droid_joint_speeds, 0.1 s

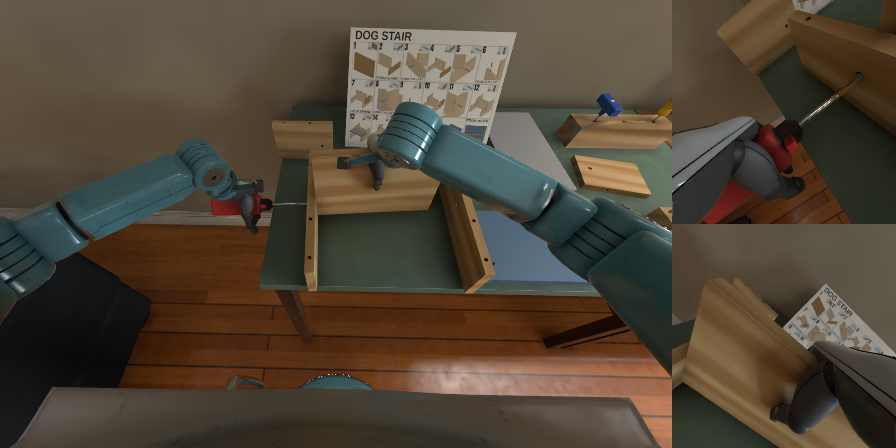R joints 63 23 -65 101 26 -87 64, 545 -72 938, 3 2 -100, 100 0 3, 11, tips 8 24 123, 21 49 125, 5 50 125. L joints 59 40 -70 89 53 -71 53, 502 205 816, -37 -11 -92, -93 -6 37, 0, tips 18 -25 125, 20 -40 107, 6 -31 87. Torso joints 323. Base. Camera 133 1 1366, 56 1 -83, 2 -100 0

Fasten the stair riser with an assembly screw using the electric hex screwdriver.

[0.00, -0.02, 0.00, -0.02, -0.01, 0.00, 0.00, 1.00, 0.000, 0.000, 0.000, 0.000, 0.000, 0.000, 0.000, 0.000, 0.000, 0.00, -0.01, 0.00, 0.00, -0.01, 0.00, 0.01, 1.00, 0.000, 0.000, 0.000, 0.000, 0.000, 0.000, 0.000, 0.000, 0.000, 0.000, 0.000, 0.000, 0.00]
